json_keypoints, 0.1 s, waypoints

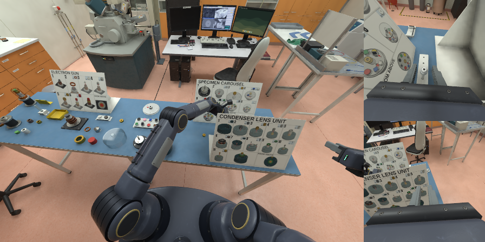R 316 -502 333, 81 -14 -57, -17 -99 0, 18. L 599 -271 95, -1 -80 -59, -100 1 0, 40. Base. Camera 49 6 729, 63 7 -77, 11 -99 0
{"right": {"points": [218.6, -485.1, 401.7, 318.9, -483.7, 333.2, 312.5, -520.7, 333.3]}, "left": {"points": [600.8, -174.4, 166.6, 569.7, -270.5, 95.3, 629.3, -271.2, 95.2]}, "base": [0.0, 0.0, 0.000]}

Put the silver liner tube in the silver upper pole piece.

{"right": {"points": [218.9, -486.3, 402.4, 318.8, -483.9, 333.2, 312.5, -520.9, 333.1]}, "left": {"points": [601.0, -174.7, 167.5, 590.1, -270.6, 95.5, 610.1, -270.8, 95.5]}, "base": [-0.1, 0.2, -0.001]}
